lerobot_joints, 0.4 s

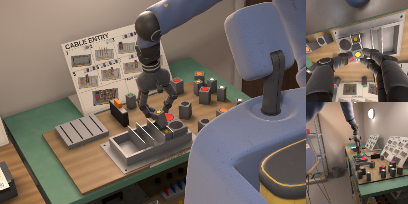R joints 127 15 -115 115 -70 22 108, 652 -3 1031, 8 -12 -99, 22 97 -10, 22, tips 0 -23 176, 15 24 178, -15 20 177. Torso joints 618. Camera -682 598 1972, 78 -34 -53, -44 -90 -7
{"j1.pos": 126.9, "j2.pos": 15.4, "j3.pos": -114.8, "j4.pos": 115.4, "j5.pos": -70.3, "j6.pos": 22.3, "j7.pos": 107.5, "grip.pos": 14, "thumb_x.pos": 0.0, "thumb_y.pos": -22.5, "thumb_z.pos": 176.5, "index_x.pos": 15.2, "index_y.pos": 23.7, "index_z.pos": 178.3, "middle_x.pos": -15.2, "middle_y.pos": 19.6, "middle_z.pos": 177.3, "t1.pos": 618.4}

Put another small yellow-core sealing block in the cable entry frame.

{"j1.pos": 126.0, "j2.pos": 16.8, "j3.pos": -114.6, "j4.pos": 116.2, "j5.pos": -69.1, "j6.pos": 20.4, "j7.pos": 109.3, "grip.pos": 4, "thumb_x.pos": 0.0, "thumb_y.pos": -17.6, "thumb_z.pos": 175.5, "index_x.pos": 15.2, "index_y.pos": 17.7, "index_z.pos": 176.3, "middle_x.pos": -15.2, "middle_y.pos": 18.2, "middle_z.pos": 177.0, "t1.pos": 618.4}
